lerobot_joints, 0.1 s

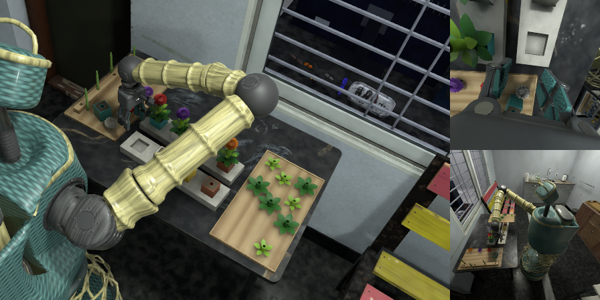R joints 119 25 62 123 106 65 10, 554 23 122, -1 0 -100, -98 22 1, 59. Torso joints 533. Base. Camera -382 -664 1428, 60 20 -77, 48 -86 15
{"j1.pos": 119.3, "j2.pos": 24.9, "j3.pos": 61.8, "j4.pos": 122.8, "j5.pos": 106.4, "j6.pos": 64.5, "j7.pos": 9.9, "grip.pos": 53, "t1.pos": 532.8, "forward.pos": 0.0, "left.pos": 0.0, "turn_left.pos": 0.0}

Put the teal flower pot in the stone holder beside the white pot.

{"j1.pos": 118.0, "j2.pos": 19.3, "j3.pos": 63.3, "j4.pos": 118.6, "j5.pos": 107.1, "j6.pos": 63.6, "j7.pos": 14.5, "grip.pos": 53, "t1.pos": 533.2, "forward.pos": 0.0, "left.pos": 0.0, "turn_left.pos": 0.0}
